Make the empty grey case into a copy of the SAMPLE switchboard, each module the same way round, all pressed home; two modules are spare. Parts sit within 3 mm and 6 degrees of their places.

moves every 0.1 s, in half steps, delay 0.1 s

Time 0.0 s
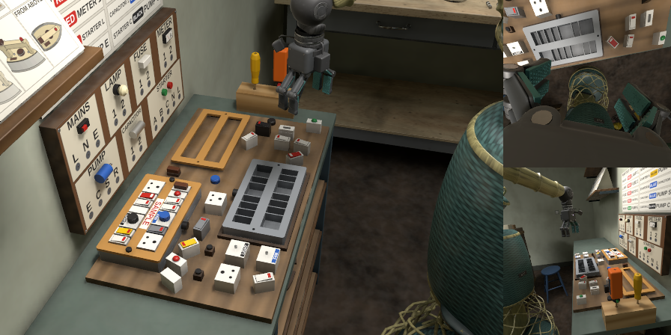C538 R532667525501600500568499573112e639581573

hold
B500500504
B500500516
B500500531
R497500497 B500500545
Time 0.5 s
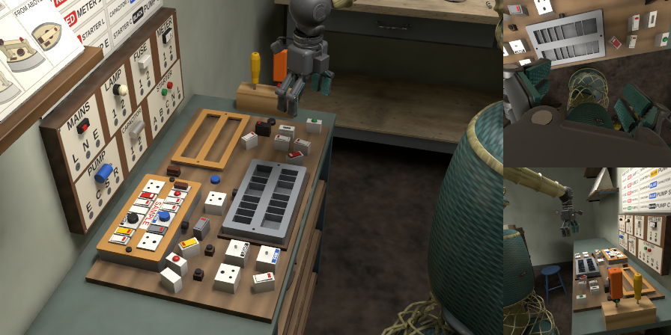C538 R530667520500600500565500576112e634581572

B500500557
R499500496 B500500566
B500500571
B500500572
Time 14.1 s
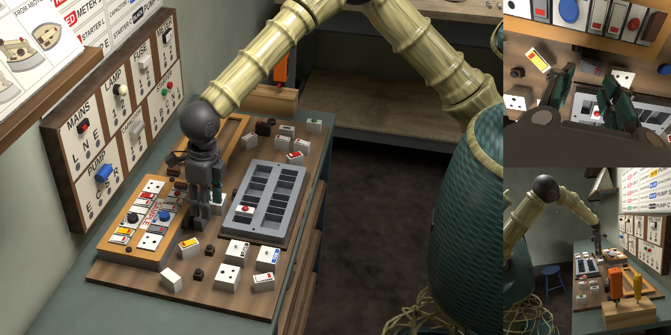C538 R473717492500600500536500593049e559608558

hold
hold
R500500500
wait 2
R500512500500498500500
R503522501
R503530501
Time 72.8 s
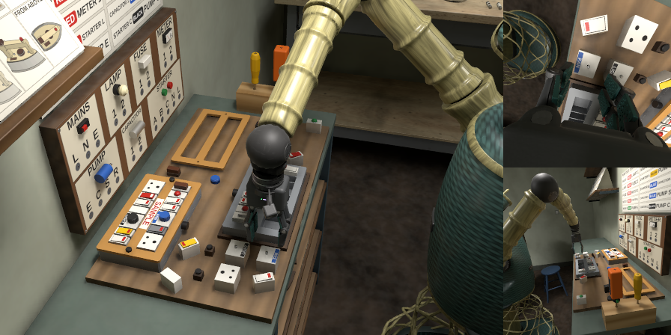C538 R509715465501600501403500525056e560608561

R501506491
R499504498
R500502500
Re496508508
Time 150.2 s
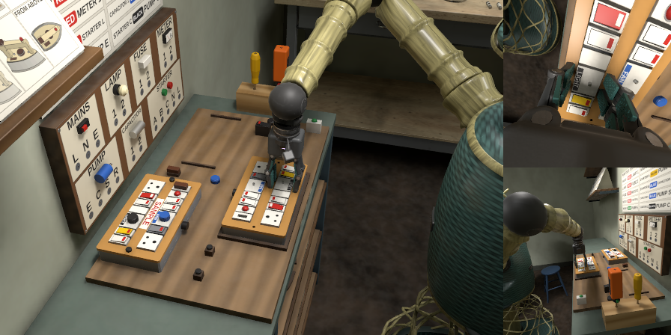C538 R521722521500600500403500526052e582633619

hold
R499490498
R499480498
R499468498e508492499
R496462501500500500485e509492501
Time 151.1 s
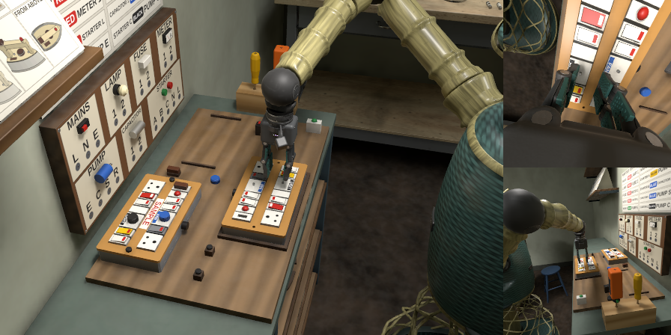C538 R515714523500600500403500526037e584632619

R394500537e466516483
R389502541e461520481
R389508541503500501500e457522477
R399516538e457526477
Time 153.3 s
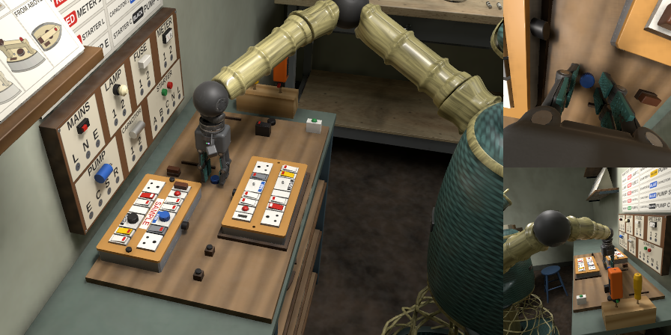C538 R475730537500600500403500526037e566646612

R502504499
hold
hold
R499498498500500500472
hold
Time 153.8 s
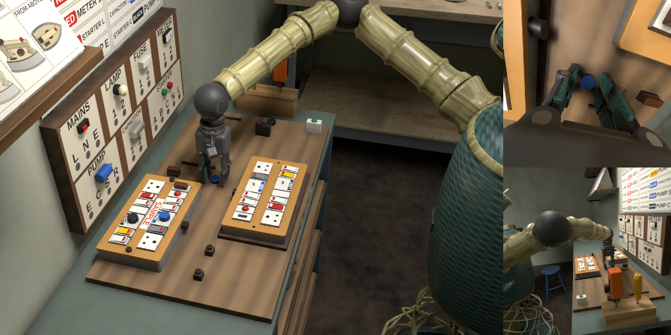C538 R475731537500600500403500526037e565646612

R500500500
hold
hold
hold
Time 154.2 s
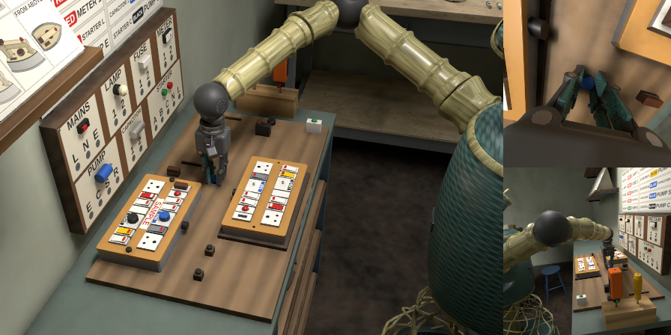C538 R475731537500600500403500526021e565646612

R501490497
R503478497
R515460488
R530444478e518472502
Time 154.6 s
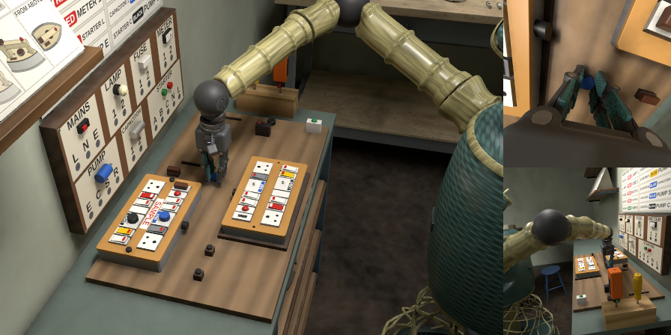C538 R476728536500600500403500526021e566645612

R554438463e525466504
R573442449e529460504
R581456442e525462499
R579474443e518470497
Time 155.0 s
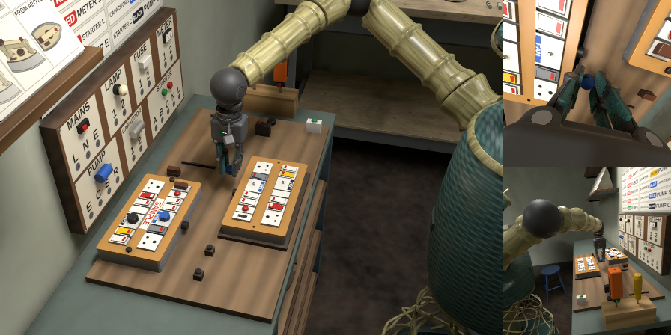C538 R491715526499600500403499526021e572636613

R564496455e510484498
R544508469
R525514482
R510512492
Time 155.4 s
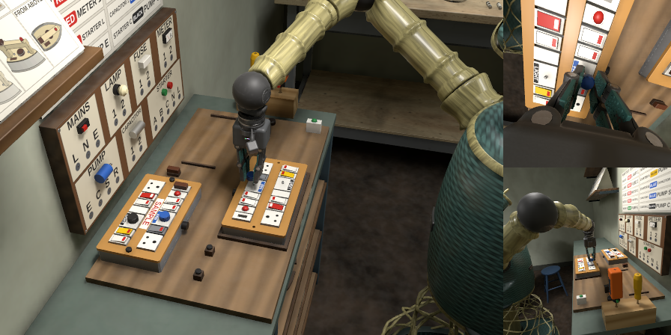C538 R501715520499600500403499526021e574633612

R503508497
hold
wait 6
R500502500
R502504499
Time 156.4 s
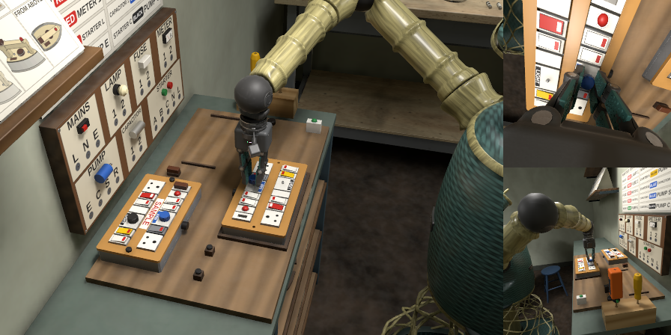C538 R501716519500600500403500526021e573633612

R502506499
R500506500
R500506500
R499506498
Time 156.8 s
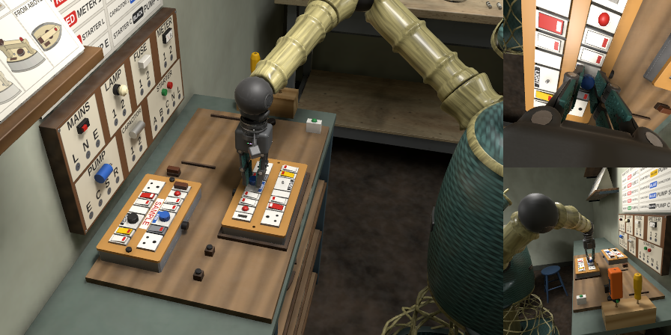C538 R501717519500600500403500526021e573634612

hold
R500502500
R500502500
hold
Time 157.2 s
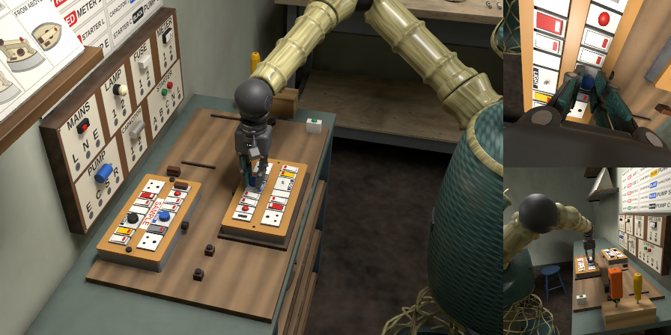C538 R501718519500600500403500526021e573634612

hold
hold
R500506500
R500512500
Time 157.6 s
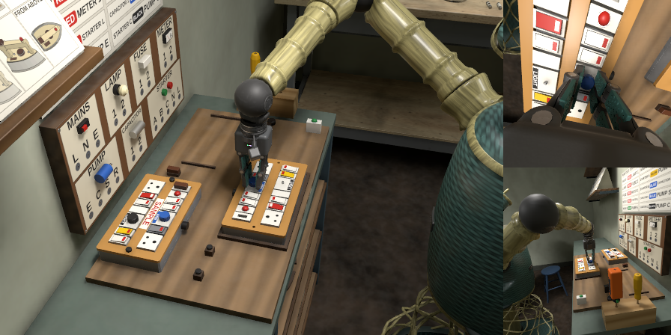C538 R501719519500600500403500526021e573634612

R500514500
R502516499
R500518500
R500518500
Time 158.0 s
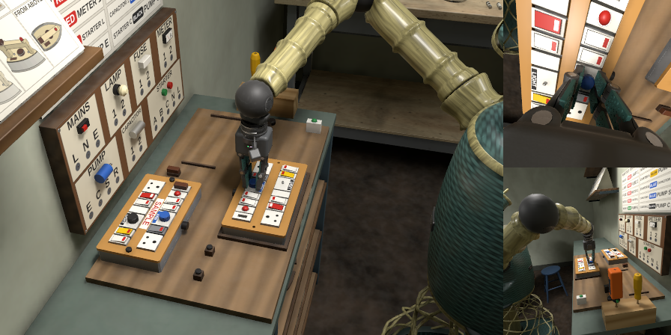C538 R501720519499600500403499526021e573634612

hold
hold
R500510500499500498512e497510503
R500502500e499506503
R499496498e501502502
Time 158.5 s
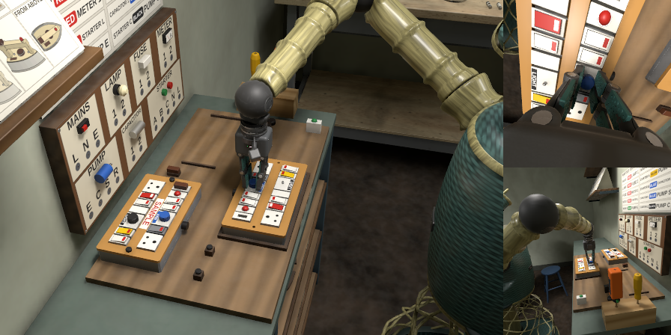C538 R501720519500600500403500526026e573635612

hold
hold
hold
hold
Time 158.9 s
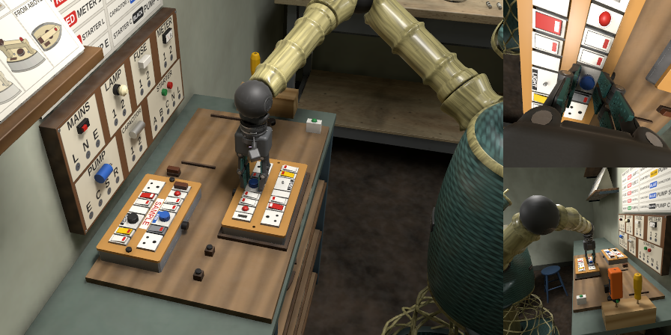C538 R501720519500600500403500526033e573635612

hold
R500490500
R500480500
R496468501
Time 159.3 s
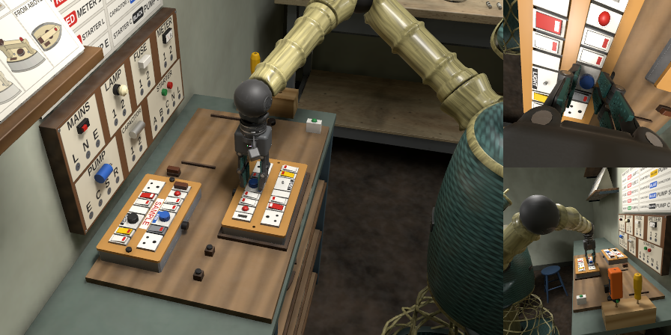C538 R501718519500600500403500526033e573635612

R489462506500500500513
R470470516e500498500
R450482527500502500500e491508499
R426494541e483516496
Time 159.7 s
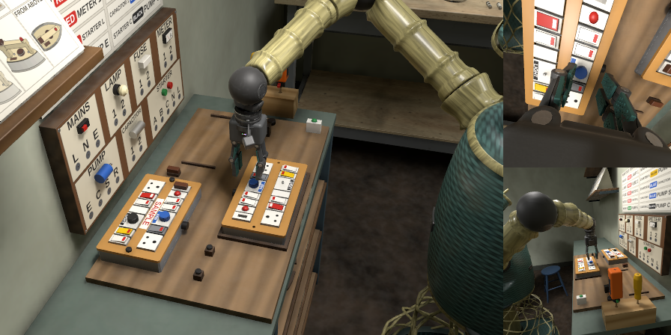C538 R497712521500600500403500526046e574633612

R407498550e475520490
R397500556501502502500e469524486
R392502560e465524481
R390508560503502501500e459530477
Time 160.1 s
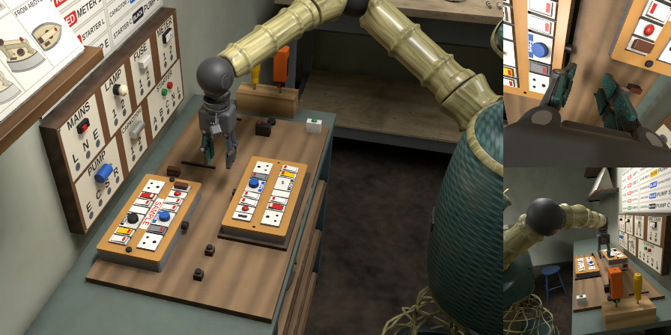C538 R474711534501600499404501527046e567638609

R392514560503502501500e456532474
R401528554e459534475
R417536546501502502500e461534476
R442532532e472530483
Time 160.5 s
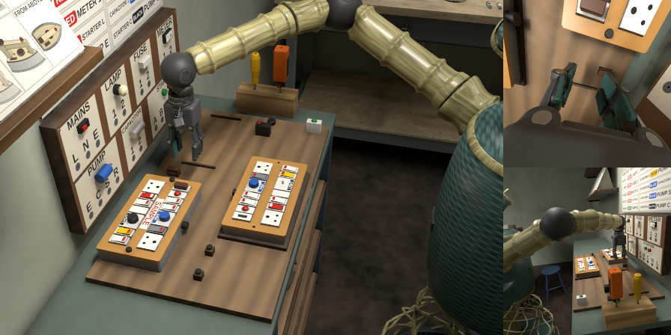C538 R455715544501600499404501528046e560644604

R465524520
R482514509
R493506503
hold
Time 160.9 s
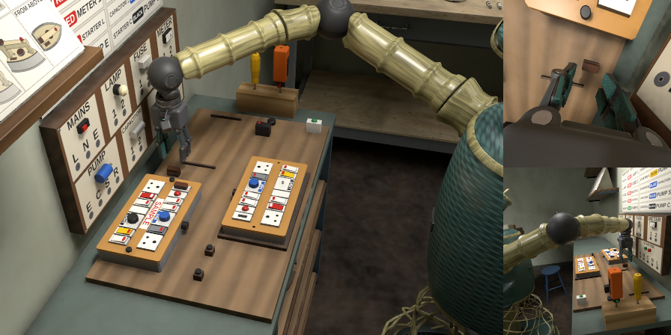C538 R448719548501600499404501529046e555649601

R500500500501500502500
hold
hold
R499510498
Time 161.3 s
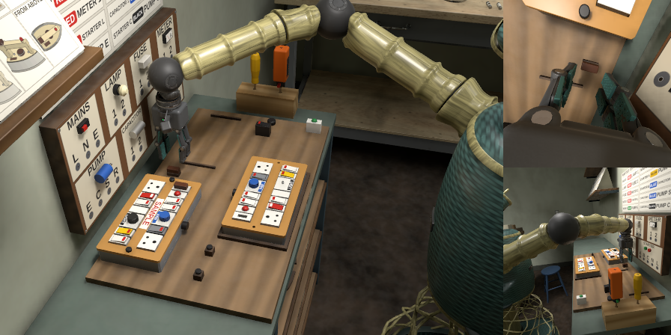C538 R448720548500600500404500529046e555649602

R499522498500496500500
R500530500
R498530501500496500500
R500524500
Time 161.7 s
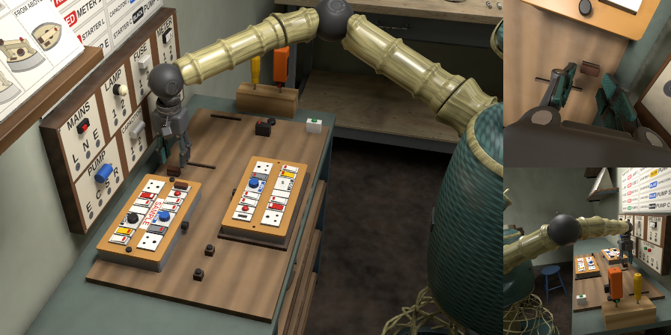C538 R447724548500600500404500527046e554650602

R500518500e497512503
R500510500e497510503
Re499506503
hold
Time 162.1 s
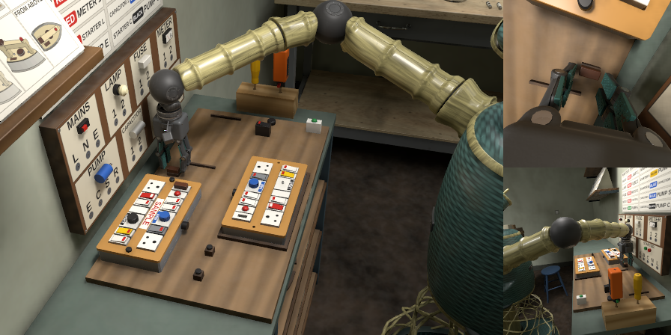C538 R447728548500600500404500526046e554653602

R501500497
R500500500500500500474
R500500500
hold
hold
